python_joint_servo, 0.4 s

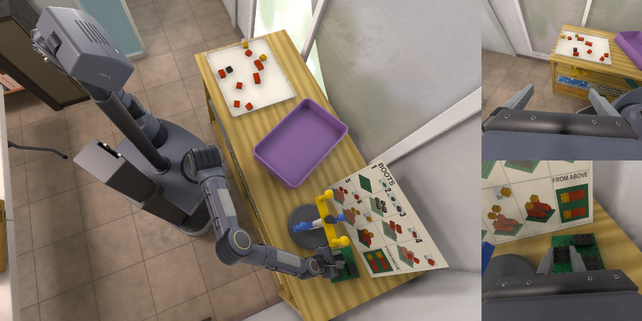R joints -49 -62 -116 67 7 23 99, 77 -855 62, 57 -58 -59, -71 -70 0, 30. L joints 70 -16 -16 115 42 85 56, 216 423 318, 71 -34 -62, -43 -90 0, 110. Torso joints 522. Base. Camera -153 -482 1156, 31 18 -94, 55 -83 2
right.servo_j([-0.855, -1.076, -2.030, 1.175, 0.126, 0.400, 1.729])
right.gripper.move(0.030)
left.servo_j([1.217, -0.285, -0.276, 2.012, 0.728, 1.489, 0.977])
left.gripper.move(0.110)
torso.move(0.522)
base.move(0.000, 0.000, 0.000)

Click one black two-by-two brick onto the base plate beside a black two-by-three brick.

right.servo_j([-1.023, -1.117, -2.108, 1.005, 0.115, 0.411, 1.781])
right.gripper.move(0.000)
